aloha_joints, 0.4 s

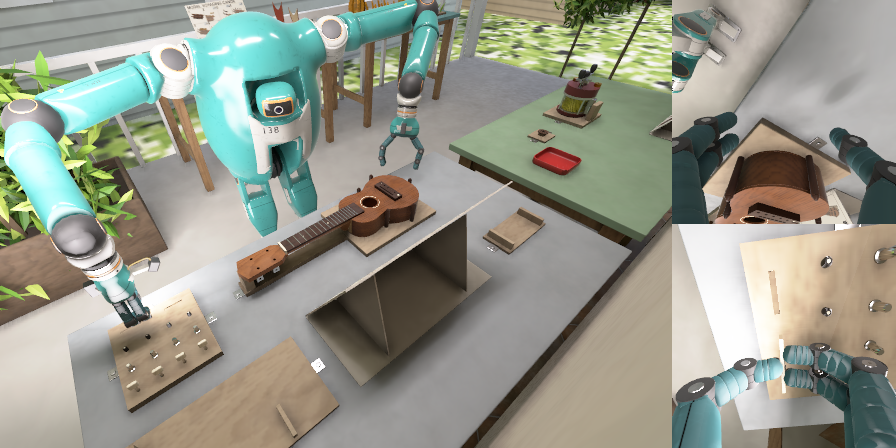R joints 57 84 -63 82 93 -71 9, 444 -513 40, 0 0 -100, 100 2 0, 0, tips 0 -10 129, 12 7 130, -12 7 130. L joints 57 98 -72 134 -102 47 94, 332 306 59, 18 -21 -96, 77 64 0, 89, tips 0 54 145, 12 -53 147, -12 -53 147. Torso joints 478. Base. Camera 1004 -347 646, -63 37 -68, 54 84 -3
[1.002, 1.711, -1.263, 2.332, -1.783, 0.828, 1.645, 0.71, 0.000, 0.054, 0.145, 0.012, -0.053, 0.147, -0.012, -0.053, 0.147, 0.989, 1.470, -1.107, 1.430, 1.630, -1.243, 0.164, 0.00, 0.000, -0.010, 0.129, 0.012, 0.007, 0.130, -0.012, 0.007, 0.130, 0.478, 0.000, 0.000, 0.000]

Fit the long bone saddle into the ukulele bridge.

[1.001, 1.709, -1.264, 2.331, -1.784, 0.828, 1.645, 0.71, 0.000, 0.054, 0.145, 0.012, -0.053, 0.147, -0.012, -0.053, 0.147, 1.105, 1.440, -1.125, 1.699, 1.567, -1.327, 0.756, 0.00, 0.000, -0.008, 0.127, 0.012, 0.005, 0.129, -0.012, 0.005, 0.129, 0.479, 0.000, 0.000, 0.000]
